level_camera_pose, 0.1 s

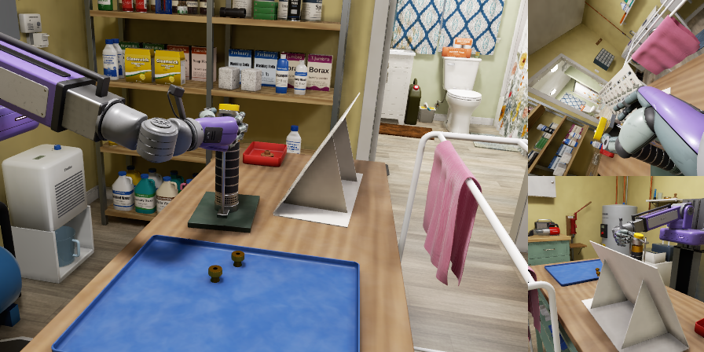R -78 234 1036, -2 -6 100, 99 16 3, 44, tips 17 22 122, 21 87 123, 4 74 123, -12 74 119, -28 88 105. Base. Camera 503, 2 34 94, 100 -5 0
R481559509498494600599516503044t500500500i500500500m500500500r500500500l500500500 B500500500

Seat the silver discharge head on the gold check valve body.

R480559508493492599599510508043t500499500m499500499
